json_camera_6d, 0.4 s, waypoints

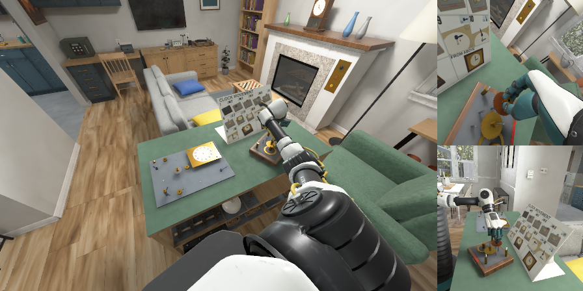R 343 -101 868, 1 67 74, 74 -50 45, 5, tips 15 36 124, 23 55 126, 6 56 125, -10 42 56, -22 41 51. Base. Head -35 46. Camera 698, 0 -69 -72
{"arm": {"position": [0.343, -0.101, 0.868], "rotation": [-0.672, -0.544, 0.502, 0.740, -0.504, 0.446], "gripper": 0.005, "thumb": [0.015, 0.036, 0.124], "index": [0.023, 0.055, 0.126], "middle": [0.006, 0.056, 0.125], "ring": [-0.010, 0.042, 0.056], "little": [-0.022, 0.041, 0.051]}, "base": [0.000, 0.000, 0.000], "head": [-0.619, 0.800]}

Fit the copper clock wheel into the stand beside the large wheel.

{"arm": {"position": [0.342, -0.088, 0.882], "rotation": [-0.673, -0.547, 0.498, 0.740, -0.508, 0.441], "gripper": 0.000, "thumb": [0.017, 0.051, 0.119], "index": [0.022, 0.046, 0.123], "middle": [0.006, 0.049, 0.122], "ring": [-0.011, 0.042, 0.057], "little": [-0.021, 0.041, 0.051]}, "base": [0.000, 0.000, 0.000], "head": [-0.618, 0.800]}
